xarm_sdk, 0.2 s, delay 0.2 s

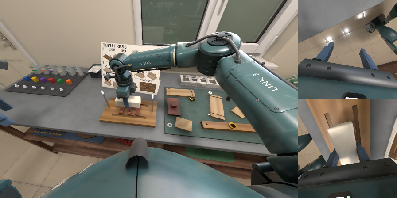R 468 71 96, 0 0 -100, 98 -19 0, 48. L 329 429 221, -1 0 -100, -74 -67 1, 76. Base. Camera 110 -6 481, 69 -6 -72, -8 -100 0
right.set_servo_cartesian([468.5, 71.1, 96.4, -179.9, 0.1, 78.9])
right.set_gripper_position(367)
left.set_servo_cartesian([328.8, 429.4, 221.0, 179.4, 0.4, -47.8])
left.set_gripper_position(584)
base.move(0.0, 0.0, 0.0)

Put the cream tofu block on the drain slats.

right.set_servo_cartesian([468.9, 70.1, 63.8, -179.9, 0.2, 78.9])
right.set_gripper_position(354)
left.set_servo_cartesian([328.9, 429.3, 221.1, 179.4, 0.4, -47.8])
